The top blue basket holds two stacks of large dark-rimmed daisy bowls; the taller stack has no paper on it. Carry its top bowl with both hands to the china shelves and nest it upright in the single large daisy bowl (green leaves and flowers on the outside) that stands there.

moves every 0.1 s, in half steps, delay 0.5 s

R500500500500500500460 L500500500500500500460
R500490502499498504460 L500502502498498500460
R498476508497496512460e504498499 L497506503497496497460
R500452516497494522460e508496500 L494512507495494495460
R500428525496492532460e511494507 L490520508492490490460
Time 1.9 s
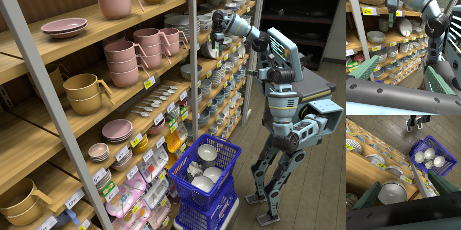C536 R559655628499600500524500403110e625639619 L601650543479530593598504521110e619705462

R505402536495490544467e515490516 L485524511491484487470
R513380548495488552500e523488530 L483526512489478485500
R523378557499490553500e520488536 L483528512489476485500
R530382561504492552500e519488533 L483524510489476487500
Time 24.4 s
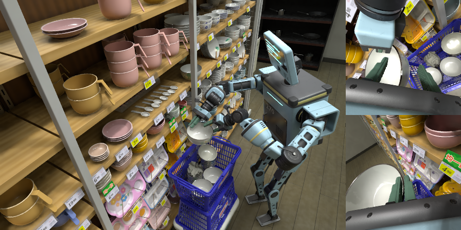C536 R508727525432555451446508584007e570721622 L535730522426560531566573515070e623726452

L501496494482460516500e461410558
L504500493482464514500e466428562
L505498495485470511500e474456555
L503498497490480508500e482474539
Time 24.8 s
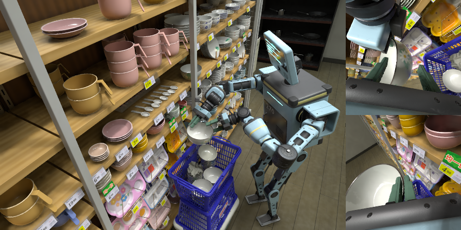C536 R508727526432555451446508584007e570721622 L534731522407537493534591523070e618725458

L502500499493488504497
hold
L502496500500500500497
hold
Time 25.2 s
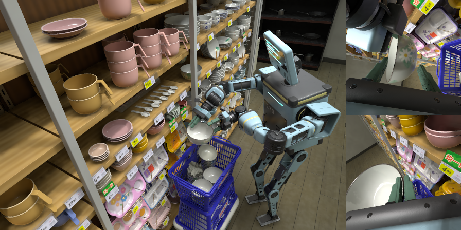C536 R508727526432555451446508584007e570721622 L535731521410520461515598517070e609711470

L500500500500500500497
hold
L500502500500500500497
hold
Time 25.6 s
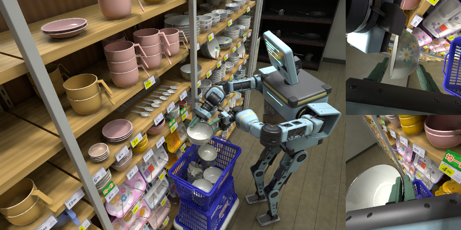C536 R508727526432555451446508584007e570721622 L535731521414514451509599512067e607708476

L500500500500500500497
hold
L500498500500500500497
hold
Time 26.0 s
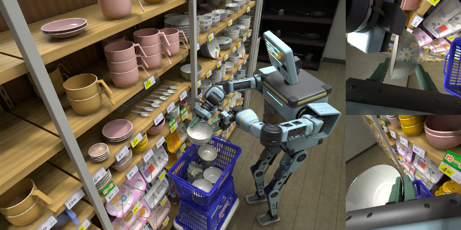C536 R508727526432555451446508584007e570721622 L535730521414514451509599512061e607708476

L502498500500500500497
L502500500
L500500500500500500497
L500500500
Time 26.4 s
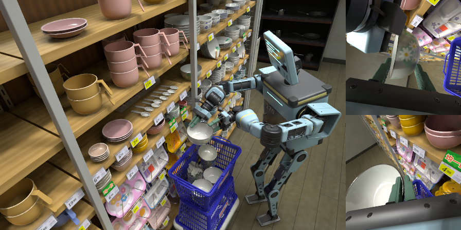C536 R508727526432555451446508584007e570721622 L535731521414514451509599512055e607708476

L500500500500500500497
hold
L502500500500500500497
hold
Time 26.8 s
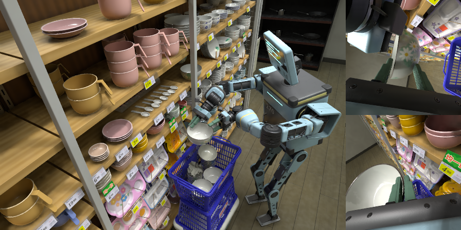C536 R508727526432555451446508584007e570721622 L536730520414514451509599512049e607708476

L500500500500500500497
hold
L500500500500500500497
hold
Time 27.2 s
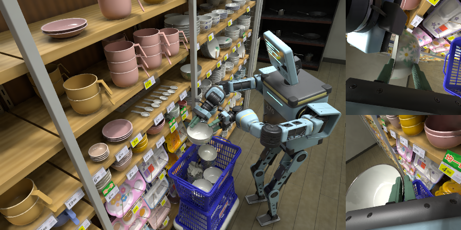C536 R508727526432555451446508584007e570721622 L535731520414514451510599512043e607708476

L500500500500500500497
hold
L500500500500500500497
hold
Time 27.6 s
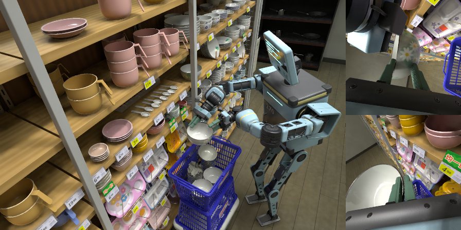C536 R508727526432555451446508584007e570721622 L535731520414514451510599512037e607708476

L500500500500500500497
hold
L500500500500500500497
hold
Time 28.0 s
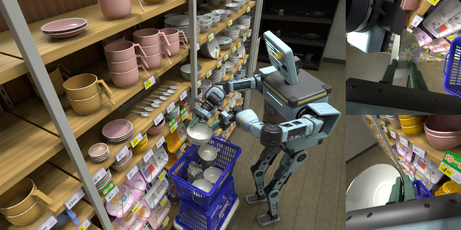C536 R508727526432554451446508584007e570721622 L535731520414514451510599512032e607708476

L500498502500500500497
hold
L500500500500500500497
hold
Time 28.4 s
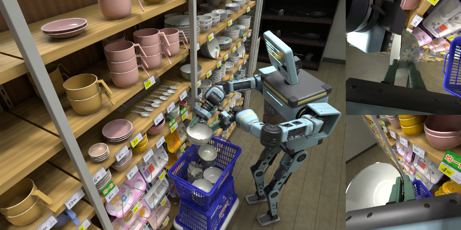C536 R508727526432554451446508584006e570721622 L535731520414515451510599512027e607708476

L500502500500500500497
L500500500
R502498500 L500500500500500500497
hold
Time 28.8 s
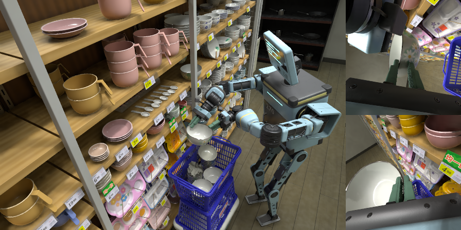C536 R508727526432555451446508584006e570721622 L535730521414515451510599512022e607708476

L500500500500500500497
hold
L500500500500500500497
hold
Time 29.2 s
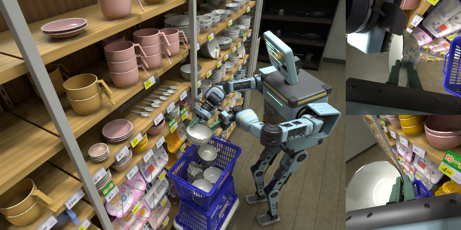C536 R508727526432555451446508584006e570721622 L536731521414515451510599512017e607708476

L500500500500500502497
hold
L498500500502500500540
L498498500502500500540
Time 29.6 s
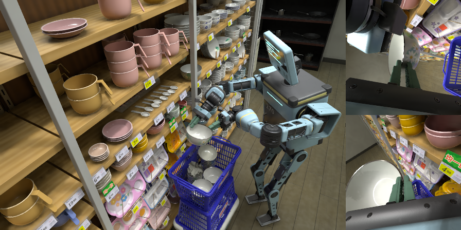C536 R508727526432555451446508584005e570721622 L536731520414515451510599512012e607708476

L498500500500500500540
L500500500500500500540
L502500500500500500540
L502498500500500500537
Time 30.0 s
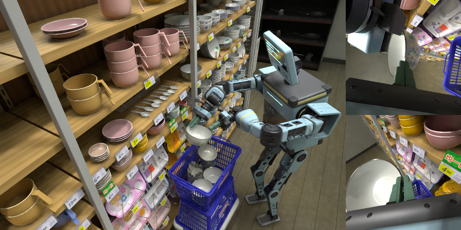C536 R508727526432555451447508584005e570721621 L536731521414514451510599512000e607708476

hold
hold
L500500500
hold
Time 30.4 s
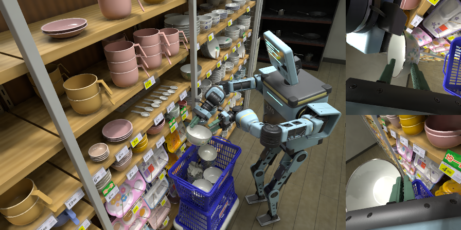C536 R508727525432555451446508584005e570721622 L535731520414514451510599512045e607708476

hold
L496506499497498505500e498484510
L489510495491496510500e495470521
L483512494488494516500e491462537
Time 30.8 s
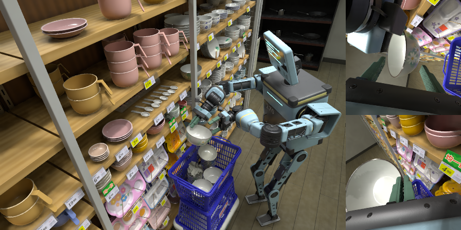C536 R508727526432555451446508584005e570721622 L535730521414515451510599512082e607708476

L482514491485494521500e490462549
L482514491484492523500e489470555
L483512492487492521497e487482552
L487510495490494514496e490494541
L491506496494496509500e494498525
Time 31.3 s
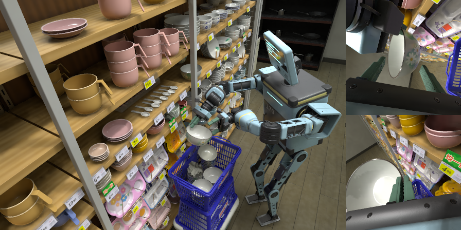C536 R508727526432555451446508584005e570721622 L534732520414508449504600508082e606705478

L497500497497498505497e497498514
hold
L502498500500500500497
L500496500
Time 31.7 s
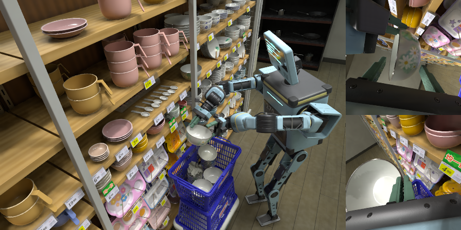C536 R508728526432555451446508584005e570721622 L530735518418489445488599497078e603699489

L500500500500500500497
hold
L500500500500500500497
hold
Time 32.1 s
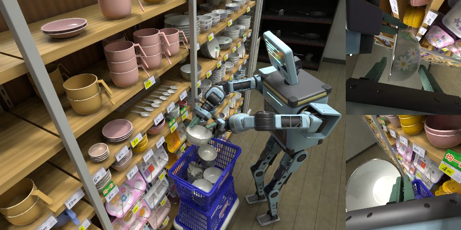C536 R508727526432555451446508584005e570721622 L529735518419485444485599495072e602699493

L502500500500500500497
hold
L500500500500500500497
hold
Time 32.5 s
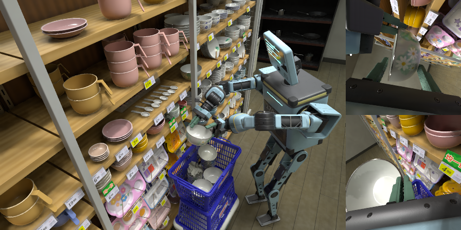C536 R508727526432555451446508584005e570721622 L529735517419485444485599495066e602698493

L500498500500500500497
hold
L500498500500500500497
hold
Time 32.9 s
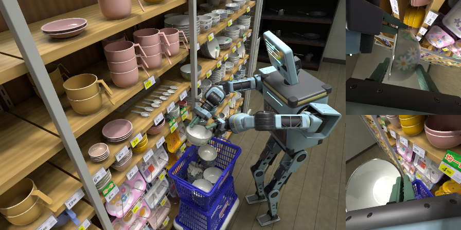C536 R508727526432555451446508584005e570721622 L529735518419485444485599495060e602698493

L500498500500500502497
hold
hold
L500496500500500502496
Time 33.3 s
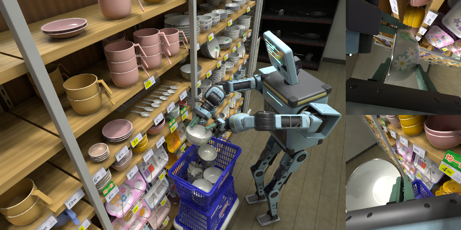C536 R508727526432555451446509584005e570721622 L529736518419485444486599495055e602698493

L500496498500500502509
L500496498500500502497
hold
hold
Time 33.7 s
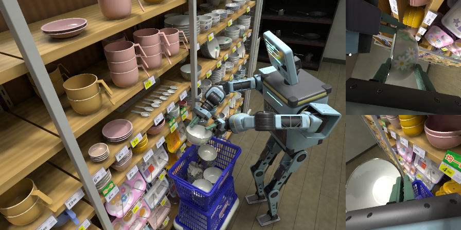C536 R508727525432554451446509584005e570721622 L529736518418486444486599495054e602698493

hold
hold
hold
hold
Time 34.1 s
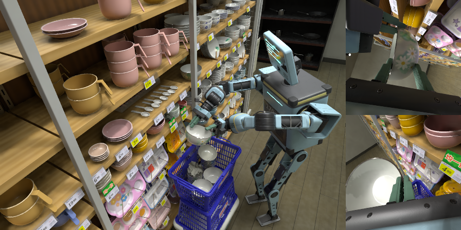C536 R508727526432555451447509584005e570721622 L529736518418486444486599496049e603698492

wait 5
L500496500501500496500
L501494502504498491500e505480503
L503490503507498489497
L505492505507500489496e507472504
L505494503507498487500e507472504
L505492503507498487500e509472504
L505490503507498487500e510474500
Le506484499
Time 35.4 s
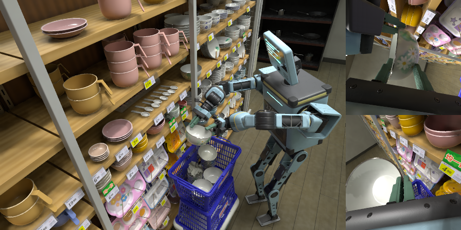C536 R508727526432555451447509584005e570721622 L530735518418491443491600498049e603697492

L502500500502500499497
L498500500
L498498500500500500497
hold
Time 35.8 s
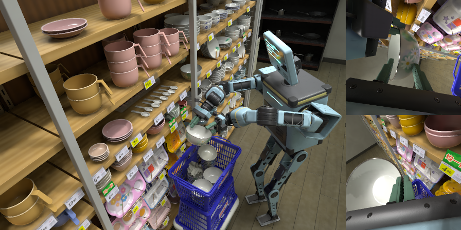C536 R508727526432555451447509584005e570721622 L531733519419502442500600504045e605691493

L500498498500500502497
hold
L499498498498500501497
hold
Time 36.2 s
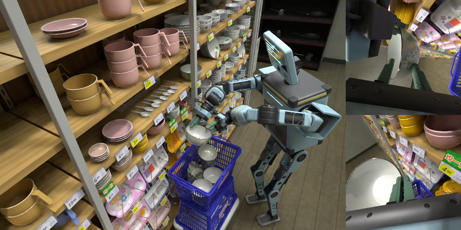C536 R507727525432555451447509584005e570721621 L531733519419506442503600506040e606689493

R500500500500500500500 L500500500500500500497
hold
L500500498500500500497
hold
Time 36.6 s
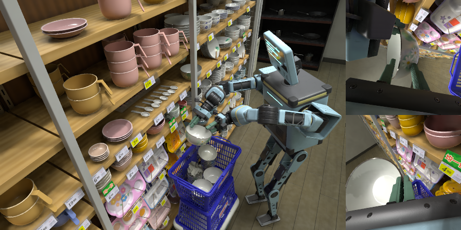C536 R508727525432555451447509584005e570721621 L531733519419506442503600506035e606689493

L498498500500500502497
L498498500
L498498500500500502497
hold
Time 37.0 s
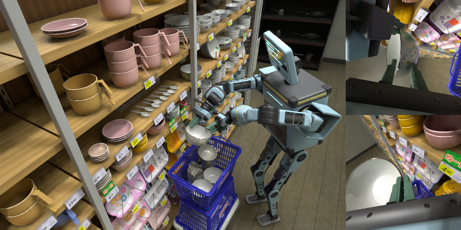C536 R507727525431555452448509585005e570721621 L531734519419506442503600506030e606689493

R504500501 L500500500500500500500
hold
hold
hold
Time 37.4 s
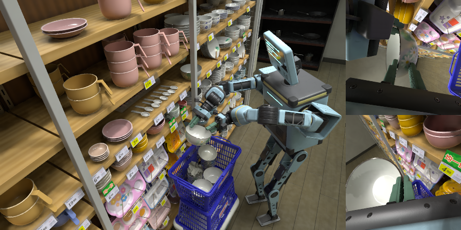C536 R507727525431554452448509585005e570721621 L531734519419506442503600506026e606689493

hold
L499498498500500502540
L499498498500500502540
L500500500500500500540
L501502502500500500540
L501502502500500500533
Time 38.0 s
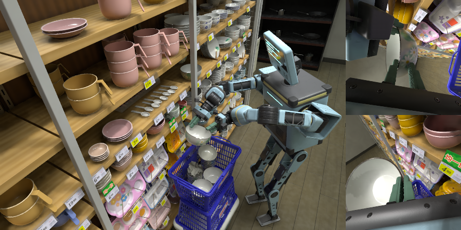C536 R507727525431555452448509585005e570721621 L532734520419507442504600507025e605689493

hold
hold
hold
L499500498498502501500
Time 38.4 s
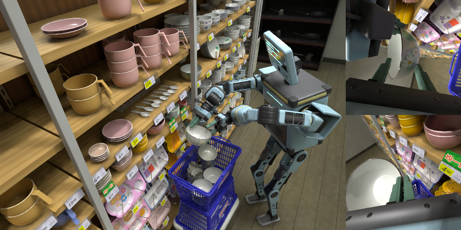C536 R508727525432555452447508584005e570721621 L531733519419506442503600506063e606689493

L496504493494504507500
L491508487490506514500
L487512485486508517500
L483510484483510519500
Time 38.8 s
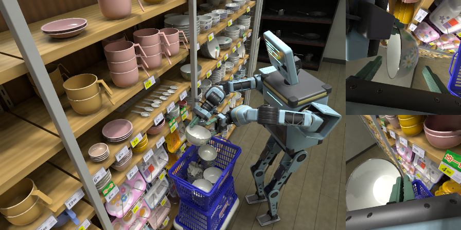C536 R507727525432555452447508584005e570721621 L532734519419506442503600507096e605689493

L481504485485512521500
L479502485487510519500e496502517
L477500484488508516500e496490532
L478496488491506510486e499488529
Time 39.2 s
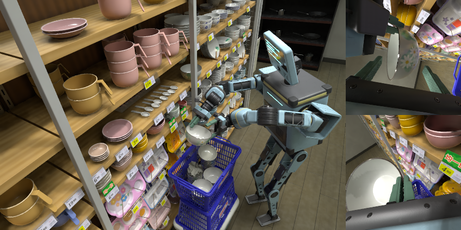C536 R508727525432555452447508584005e570721621 L530735518417498445496600501096e605690493

L482498491e499496512
L489494493e501496502
hold
L500498500
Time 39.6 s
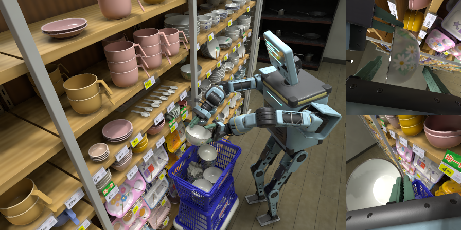C536 R508727525432555452447508584005e570721621 L526736514414480453482598491096e604693494

hold
hold
hold
hold
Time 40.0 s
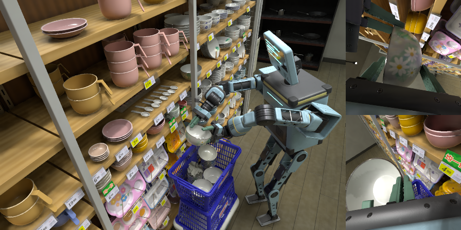C536 R507727525432555452447508584005e570721621 L522736512414476455479597488082e604691498

L502498500
L502492500
L502490500500500498500
L505494503504498493500
L507496504509498488500
L507496506510500486500
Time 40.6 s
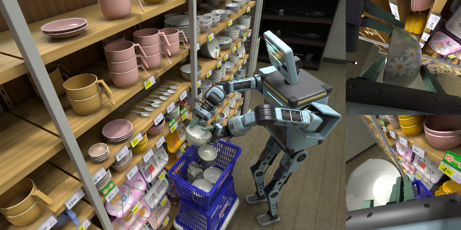C536 R507727525432555452447508584005e570721621 L522735512414476455479597488082e604691498

L507496504510500486500
L507496504510498486500
L507496504508498485500
L505496505508500485500
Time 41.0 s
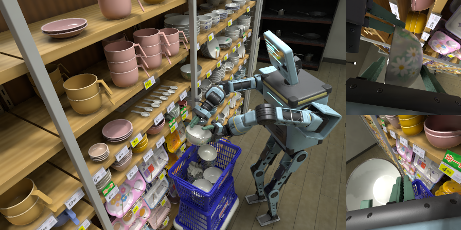C536 R508727525432555451447509584005e570721621 L523734512414479454482598489083e604690497

L505498503510500486500
L505496503510498486500
L505498503507498487500
hold
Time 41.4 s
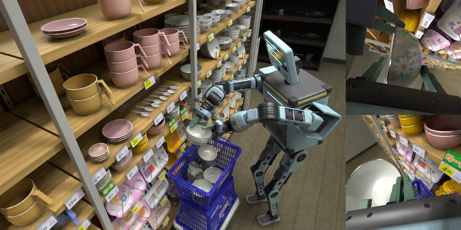C536 R508727525432555451447509584005e570721621 L524734513413492452493600497083e606686495

hold
hold
L499500498500500502500
L497502497496500507500
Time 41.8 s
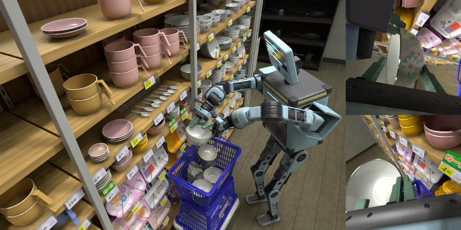C536 R508727525432555452447508584005e570721621 L525733514413505451503600503082e609682492

L495504497493502511500
L495506497491502512500
L493504494493500513500
L493504494493500513500
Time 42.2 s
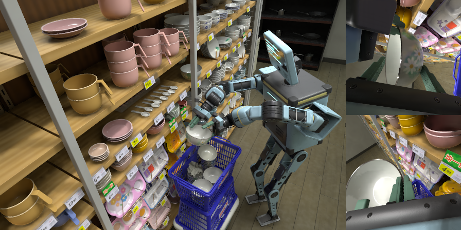C536 R507727525432555452447508584005e570721621 L526733514413508451506600505082e609682492

L493500494490502514500
L493500496490502514500
L491498494490500516500
L493498496492500515500
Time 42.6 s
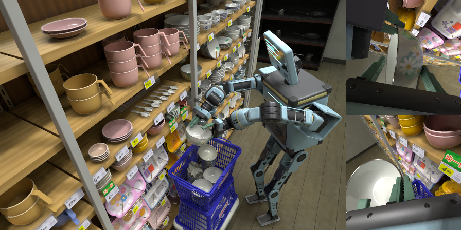C536 R507727525432555452447508584005e570721621 L524734513412498452498600500082e608684493

L497496497
L498494500
R502498500500500500500 L500500500
R500500500
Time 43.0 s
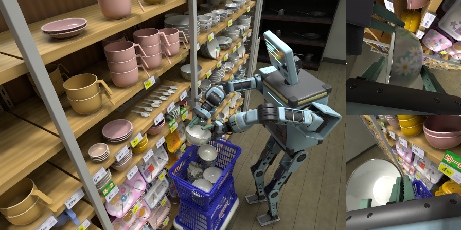C536 R507727526431554452448508585005e570721621 L523734512413487453488599494083e606687495

hold
hold
hold
hold
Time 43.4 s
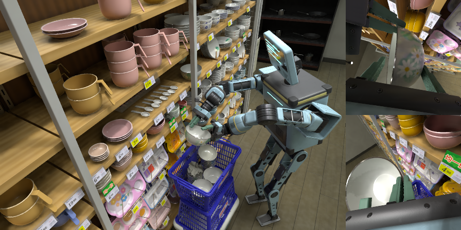C536 R507727525431554452447509585005e570721621 L522734512414481453484598491083e605689496

L500498500
L498494500
L502492500500502498500
L505494503503502495500
L509494506504502493500
L509496506504502493500
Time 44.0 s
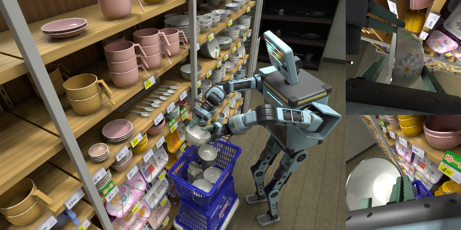C536 R507727525431555452447508585005e570721621 L522734512414481453483598491082e605690496

L509496506504502493500
L509496504506502491500
L507494504506504491500
L507494506504504491500
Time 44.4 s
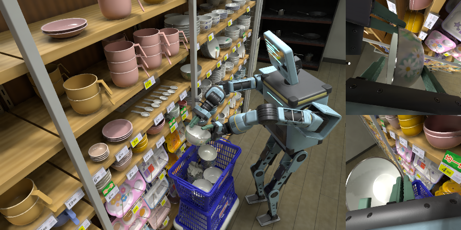C536 R507727525432555452447508585005e570721621 L523734512413485454486599493083e605688495

L509494506504502491500
L509494506504502493500
L507494506506502493500
L507492506506502491500
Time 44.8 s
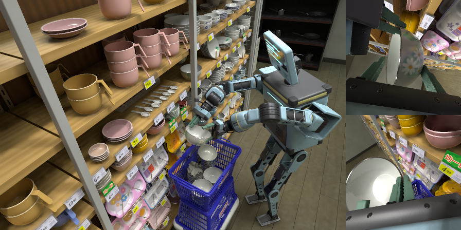C536 R507727525432555452447509585005e570721621 L524733513411492455493600497083e607685493

L507492506504502493500
hold
hold
hold
